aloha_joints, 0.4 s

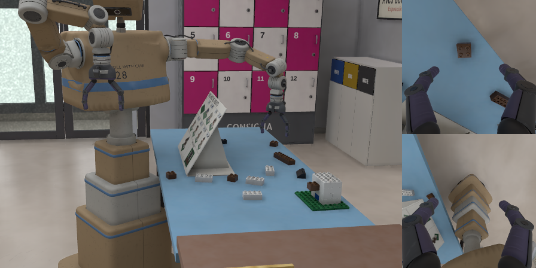R joints 139 35 -115 127 -70 32 -48, 310 -240 295, 0 0 -100, -69 -73 0, 110, tips 0 -63 146, 0 63 146. L joints 93 73 -117 60 -68 13 -82, 308 644 73, 0 0 -100, 95 31 0, 109, tips 0 63 146, 0 -63 146. Torso joints 482. Base. Camera 1843 -1040 629, -75 61 -24, 63 78 1
[1.627, 1.271, -2.042, 1.051, -1.183, 0.223, -1.431, 0.86, 0.000, 0.063, 0.146, 0.000, -0.063, 0.146, 2.421, 0.615, -2.013, 2.216, -1.222, 0.562, -0.831, 0.87, 0.000, -0.063, 0.146, 0.000, 0.063, 0.146, 0.482, 0.000, 0.000, 0.000]

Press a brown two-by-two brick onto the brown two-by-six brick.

[1.627, 1.270, -2.042, 1.050, -1.184, 0.224, -1.430, 0.86, 0.000, 0.063, 0.146, 0.000, -0.062, 0.146, 2.420, 0.615, -2.014, 2.215, -1.222, 0.562, -0.834, 0.87, 0.000, -0.063, 0.146, 0.000, 0.063, 0.146, 0.482, -0.019, 0.011, -0.001]
